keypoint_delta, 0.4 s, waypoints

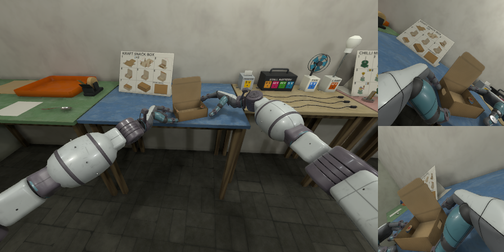R 97 400 744, -88 43 -19, -28 -14 95, 119, tips 21 -19 149, 30 129 154, 6 135 152. L -86 409 656, 84 37 41, 40 9 -91, 39, tips 22 -17 153, 22 -98 154, 8 -54 93. Base. Head -2 36. Camera 1237, 0 59 81, 100 0 0

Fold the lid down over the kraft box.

R470506492500500500500500500t500500500i500505497m500500500 L490496532505500478511500490i500500500m500500499 B501500500 E498500
